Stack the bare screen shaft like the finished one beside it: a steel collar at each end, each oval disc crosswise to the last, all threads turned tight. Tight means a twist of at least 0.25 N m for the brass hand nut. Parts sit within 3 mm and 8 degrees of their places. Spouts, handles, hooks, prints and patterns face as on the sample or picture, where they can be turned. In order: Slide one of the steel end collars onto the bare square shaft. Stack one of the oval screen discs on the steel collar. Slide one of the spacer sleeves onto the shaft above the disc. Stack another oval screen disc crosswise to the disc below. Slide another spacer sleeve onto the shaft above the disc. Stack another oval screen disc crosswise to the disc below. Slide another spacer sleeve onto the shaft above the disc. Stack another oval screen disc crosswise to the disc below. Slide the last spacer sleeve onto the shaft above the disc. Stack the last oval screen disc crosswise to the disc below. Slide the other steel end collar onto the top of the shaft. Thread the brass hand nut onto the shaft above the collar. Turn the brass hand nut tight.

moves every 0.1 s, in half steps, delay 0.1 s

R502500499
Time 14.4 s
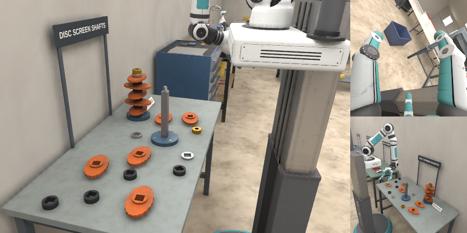C524 R579559562592532523523503403158t500410647i585472647m553573647r447573647l415472647e530439535

Rt500498499i502499499m501502499r499502499l498499499
Rt500490495i510497495m506508495r494508495l490497495
R502498499t500481488i519494489m512516489r488516489l481494489
Rt500477483i523493484m515520484r485520484l477493484
Rt500482485i519494486m512516486r488516486l481494486
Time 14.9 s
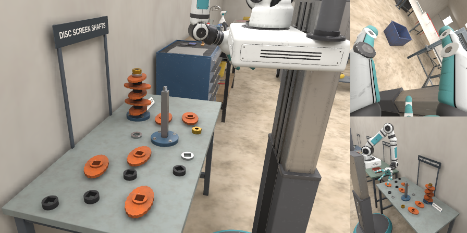C524 R579559562592531523523503403158t500397639i598468640m560583640r440583640l402468640e530439535

hold
hold
hold
R499500498
R486500501498496507500t500504503i496501502m497497502r503497502l504501502
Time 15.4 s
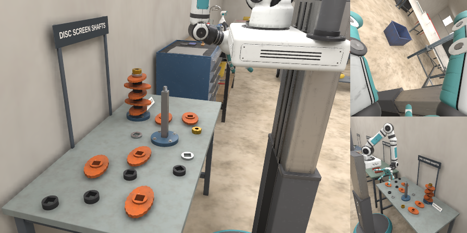C524 R579559562592531523523503403158t500383627i612464629m569595629r431595629l388464629e530439535

R468502505497490515500t500507506i492503505m495493505r505493505l508503505
R449504507496484521500t500510509i489503507m493491507r507491507l511503507
R434506510494482528500t500511509i489504507m493491507r507491507l511504507
R426506511492482532500t500512509i489503508m493491508r507491508l511503508
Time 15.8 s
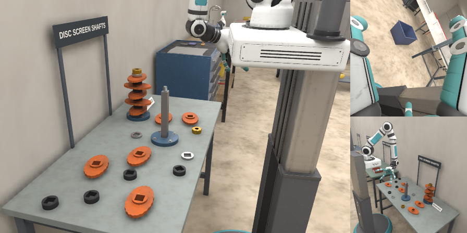C524 R572560563587540528530503405158t500389633i605466633m565589633r435589633l395466633e530435530

R425506512492482532500t500512508i490503507m494491507r506491507l510503507
R420508513492484532500t500511507i490503507m494491507r506491507l510503507
R417508515491486533500t500510506i490504507m494491507r506491507l510504507
R413508516491486533500t500509504i489504505m493491505r507491505l511504505
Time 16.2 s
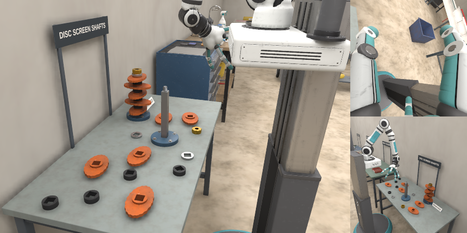C524 R554563566571560536541506409158t500404643i593469642m558579642r442579642l407469642e532428521

R410510516491486533500t500507502i488504503m493490503r507490503l512504503
R407510516491488533500t500506500i488504501m493490501r507490501l512504501
R404510518491488533500t500504500i490503500m494491500r506491500l510503500
R403512519491486533500t500504500i491503500m494492500r506492500l509503500
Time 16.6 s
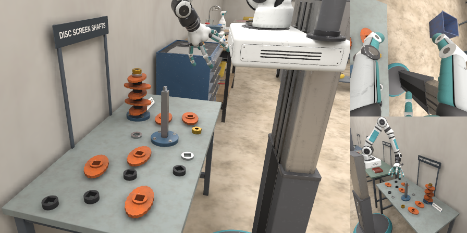C524 R534565569551578537548510413152t500414647i579474647m549567647r451567647l421474647e534425516

R401512518491486530500t500505500i496501500m497497500r503497500l504501500
R401512518493488529500t500507500i496501500m498497500r503497500l504501500
R400514516491488528500t500509500i496501500m498497500r502497500l504501500
R400514516493488526500t500508500
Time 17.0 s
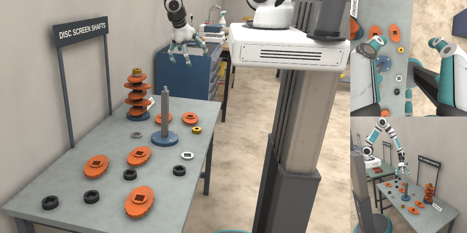C524 R514568573531588536552515416138t500419647i572477647m544561647r456561647l428477647e533426516

R401514518494488525500t500503500
R401514518493486523500t500502500r501499500
R401514518493486523500i496501500m498497500r502497500l504501500
R400514516495486522500t500511500i482506500m489485500r511485500l518506500
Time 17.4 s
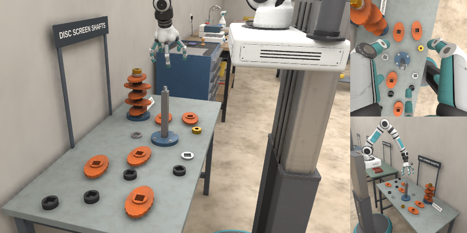C524 R489572577509594532557522421128t500427647i568478647m542558647r458558647l432478647e528430519

R400514516496488521500t500501500i500500499m500500499r500500499l500500499
R400516516498488520500i504499500m502503500r498503500l496499500
R403516517498488520500
R402516515498488520500
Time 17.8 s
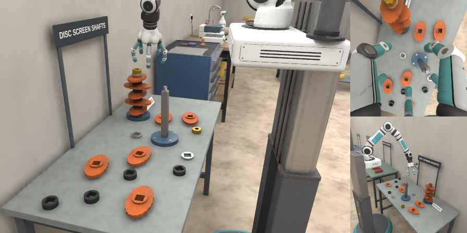C524 R466576581492595530561528426119t500431647i563479647m539554647r461554647l437479647e520436522

R404514515498488520500
R426512511500490516500
R454508506500494510500
R480502504499496506500
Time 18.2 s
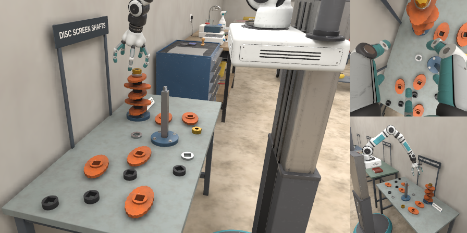C524 R446579584478594527563535430125t500429647i567478647m541557647r459557647l433478647e514444526

hold
hold
R503498497
hold
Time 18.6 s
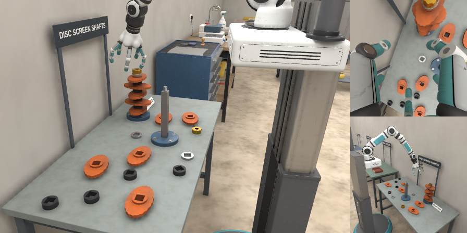C524 R443579585476593526563536431125t500429647i567478647m541557647r459557647l433478647e513445526

hold
R503496497
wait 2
R504498499
hold
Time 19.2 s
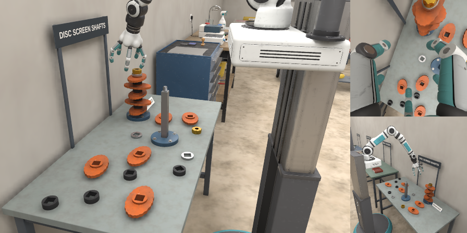C524 R443579584476593526563536431125t500429647i567478647m541557647r459557647l433478647e513445526

hold
R502500499
R502506499e497508500
R502514499e499518498
R502522499e500526500
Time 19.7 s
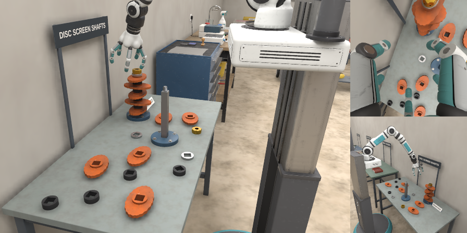C524 R443581584476593526563536431125t500429647i567478647m541557647r459557647l433478647e513446526

R502528499e500532500
R502534499e500538500
R503544500e498544501
R503550500e495548504
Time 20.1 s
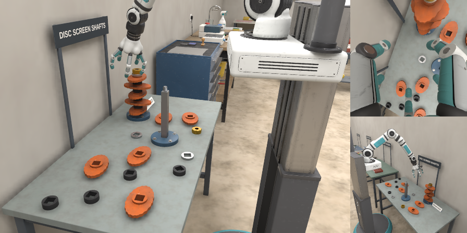C524 R443588584476593526563536431125t500429647i567478647m541557647r459557647l433478647e513452526

R502544499e496544501
R503538497e499540498
R503538497e500542500
R503542500e498544501
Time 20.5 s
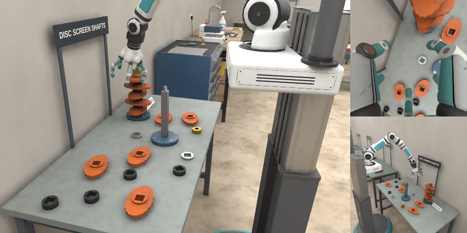C524 R443598584476593526563536431125t500429647i567478647m541557647r459557647l433478647e512462527

R503538500e500542500
R502538499e499542498
R502540499e499544498
R502542499e497546500
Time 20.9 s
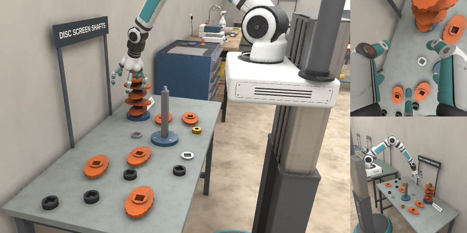C524 R443607584476593526563536431125t500429647i567478647m541557647r459557647l433478647e512471527

R502540499e500544500
R502540499e500544500
R502542499e498546501
R503542500e498544501
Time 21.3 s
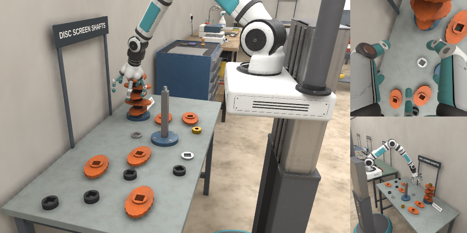C524 R443616584476593526563536431125t500429647i567478647m541557647r459557647l433478647e512480527

R503538500e500542500
R502540499e499542498
R503538497e499542498
R502540499e499542498
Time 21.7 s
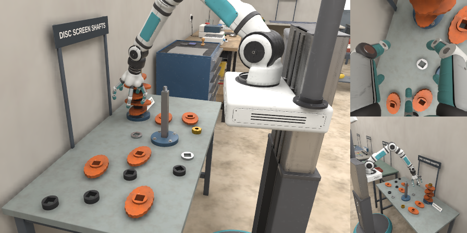C524 R443626584476593526563536431125t500429647i567478647m541557647r459557647l433478647e512490527

R502540499e498544501
R502538499e500542500
R502540499e500544500
R503540500e500544500
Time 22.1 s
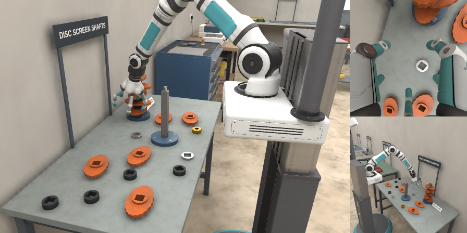C524 R443634584476593526563536431125t500429647i567478647m541557647r459557647l433478647e512499527

R503542500e498544501
R502538499e500540500
R502540499e499542498
R502538499e499542498
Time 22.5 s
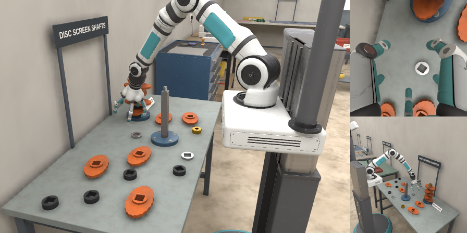C524 R443643584476593526563536431125t500429647i567478647m541557647r459557647l433478647e512508527

R502538499e500542500
R502538499e500542500
R502534499e502540499
R503526500e503534497
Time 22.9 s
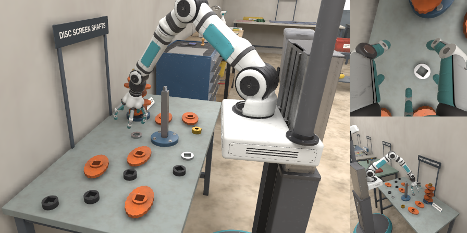C524 R443653584476593526563536431125t500429647i567478647m541557647r459557647l433478647e512517527

R503516500e502524499
R502508499e500514500
hold
hold
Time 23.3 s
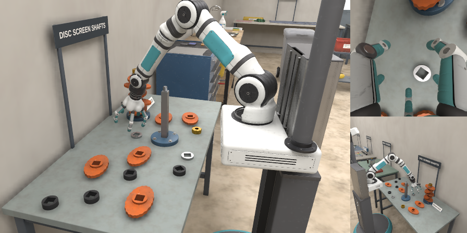C524 R443656584476593526563536431125t500429647i567478647m541557647r459557647l433478647e513522526

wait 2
R503516510
R504532517
R504546515
R502548506
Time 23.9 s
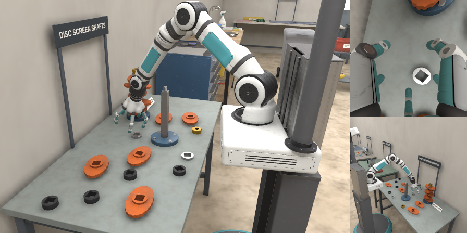C524 R443659586476593526563536431125t500429647i567478647m541557647r459557647l433478647e512524528

R501538502501500502500
R502524499t500503500i500500499r500500499l500500499
R503510497i498501500m499498500r501498500l502501500
R505506496t500511499i486504500m492488500r508488500l514504500
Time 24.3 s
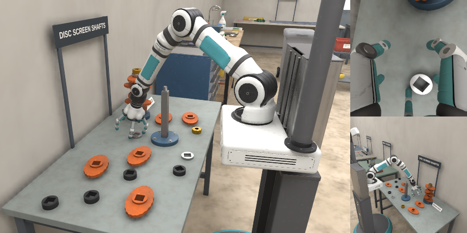C524 R443667587475593527563536431125t500429647i567478647m541557647r459557647l433478647e509530531

R505506496t500523499i469510498m481474498r519474498l531510498
R505506496t500527497i464512495m477470495r523470495l536512495
R505502496t500525495i466511491m478471491r522471491l534511491
R506498495t500489501i515495501m503511500r497511500l485495501
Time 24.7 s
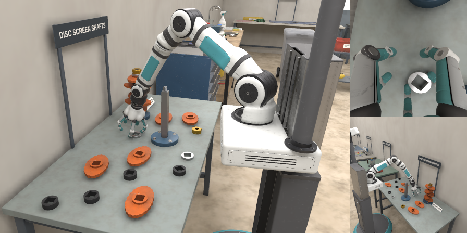C524 R444669587475593527563536431084t500451646i542486646m534537646r466537646l458486646e509530531

R506498495m503522501r495520501
R503498495t500496502i513496504m495514502r505513502l487496504
R503500495t500505500i502499501m495505501r506505501l498499501
Rt500503500i499500500m494505501r506504501l501500500
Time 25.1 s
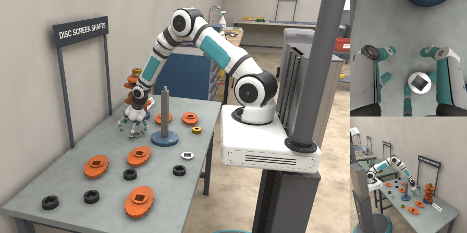C524 R444669586475593527563537431096t500444647i549484647m536543646r464543646l451484647e509530530

R505502496i503499500m494506500r506505500l497499500
Rt500496500r506505500
Rm493504500r507504500
Rm492503500r508503500
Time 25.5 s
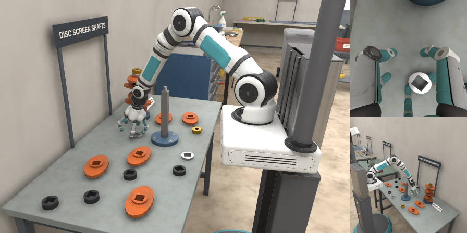C524 R445668586475593527563536431095t500448647i549484647m535545647r465545647l451484647e509529530

R503500497500502500500r508502500
R506482498498510501500m491502500r509502500
R507456497496518501500m490501499r510501499
R513426497494526502500m490498499r510498499
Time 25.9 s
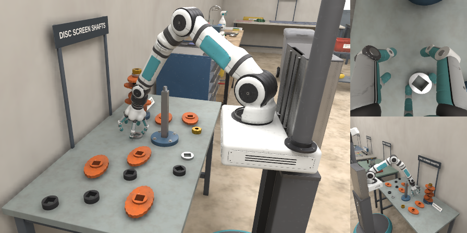C524 R445668585476593527561536429098t500447647i550484647m535548647r466548647l450484647e510528530

R522408492493532503500m489496499r511496499
R531402491491536502500m488495499r511495498
R535402490491538502500m488494499r512494498
R537404488491538502500m487493498r512494498
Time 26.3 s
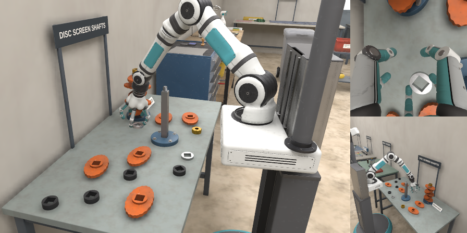C524 R449650584480594527543533416098t500447647i550484647m534548647r466548647l450484647e517517524

R540406489492538499500m487492498r513494498
R540408489492538499500m486492498
R540408489493538498500m486493498r514494498
R541408490494538499500m485494498
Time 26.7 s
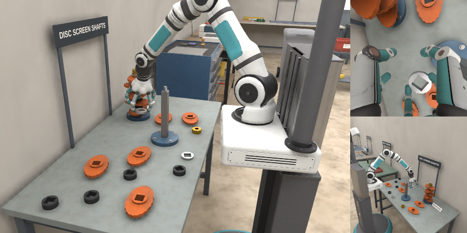C524 R457632582486595526520529406095t500447647i550484647m534545647r466545646l450484647e528505516

R542408489495536497500m484494498r515494499
R544410488496536495500r516495499
R545414489496538495500m484495498
R549422491498538494500m483495498r517495498
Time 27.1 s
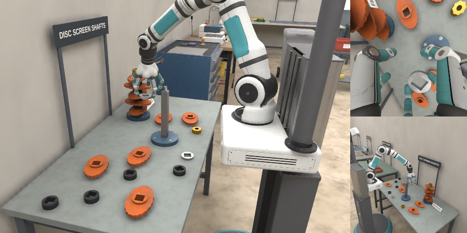C524 R466613580494596526494525403093t500447647i550484647m534543646r466543646l450484647e538498508

R552432491499538493500r518495498
R557448495499538493500m482496498
R563464495502538493500
R569484496504536492500m481496497r519495497
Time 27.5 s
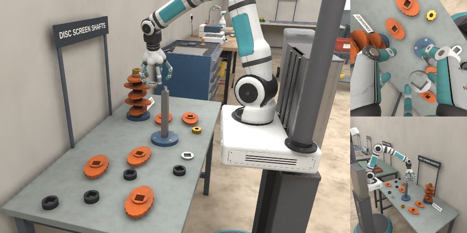C524 R478597578506597525465526410092t500447647i550484647m534542647r466543647l450484647e545494503

R569496496504534492500
R554502497503528495500m480496497r520496497
R537504498502518496500
R520504499502508496500m479496497r521496496
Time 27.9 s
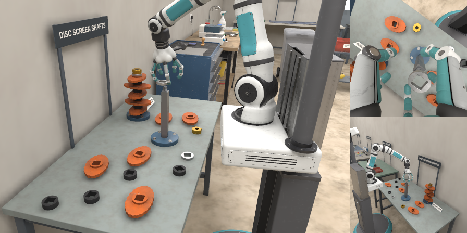C524 R492595577517595525445530422092t500447647i550484647m534543647r466543647l450484647e550492500

R507500499502502499500
Rm478496497r522496496
Rm477496496
Rr523496496
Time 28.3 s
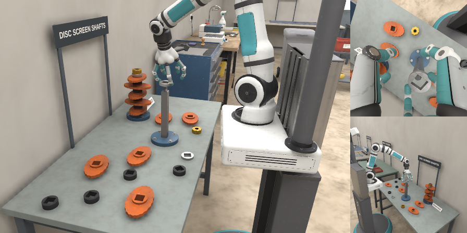C524 R494596577519595525442532425092t500447647i550484647m534543647r466543647l450484647e550492500

R501500502
R501510504498500501500m476496496
R501522507497498503500r524496496
R501532504m475496495r524496495
R501536502r525496495
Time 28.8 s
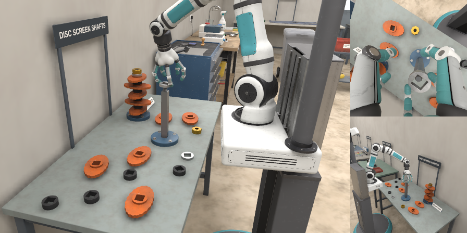C524 R494598578519595525443531424092t500447647i550484647m534543647r466543647l450484647e549493501

R502536499m474496495
R502536499498500501500
R504540502488500510500m473496495r526497495
R507542505478500518500
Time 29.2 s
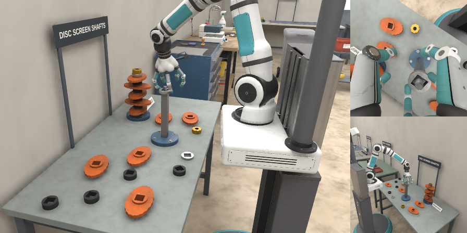C524 R494607578518595524443530424092t500447647i550484647m534543647r466543647l450484647e546494504

R508538507472500523500m472496495r527497495
R507534505469500522500
R505532503469500522500m472496494r528497494
R504532502472500523500m471496494
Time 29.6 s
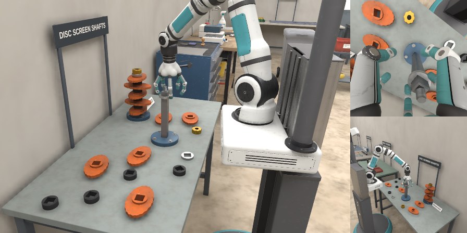C524 R494615579504600505440507420092t500447647i550484647m534542647r466543647l450484647e546496510

R504534502472500523500m471497494
R504538502471500521500m470497494r529497495
R503548500474500519500
R502560499480500516500m470497494r530497495
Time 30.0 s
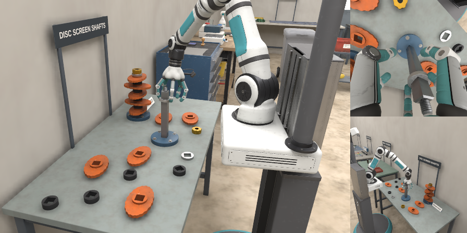C524 R495623579488598484441480422092t500447647i550484647m533542646r466543646l450484647e545500520

R502576499488500510500m469497494
R500588497r531497495
R500594497m468497493r531497494
R500594497r532497494
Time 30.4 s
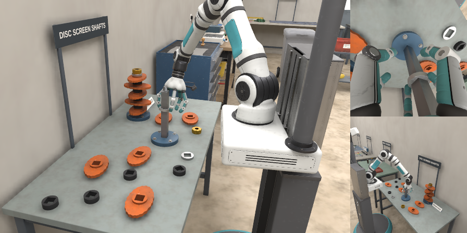C524 R494635579480594474444467424092t500447647i550484647m533543646r466543646l450484647e542507532

R500592497
R500586497m467497493
R500572497r533497494
R500554497t500498500i502499500m467499493r532499494l498499500
